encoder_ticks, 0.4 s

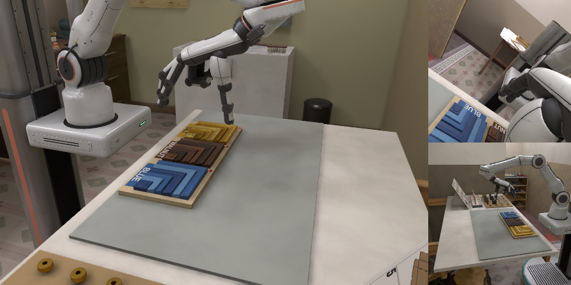R joints 14 32 74 -86 164 90, 496 -177 212, -16 -1 -99, -99 0 16, 136, tips 21 -16 175, 34 149 177, 9 149 178, -14 57 94, -30 55 85. Torso joints 499. Base. Camera 767 -878 472, -28 86 -42, 95 31 0
2210,2413,2893,1065,3916,3072,136,21,-16,175,34,149,177,9,149,178,-14,57,94,-30,55,85,499,0,0,2048

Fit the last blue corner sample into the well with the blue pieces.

done
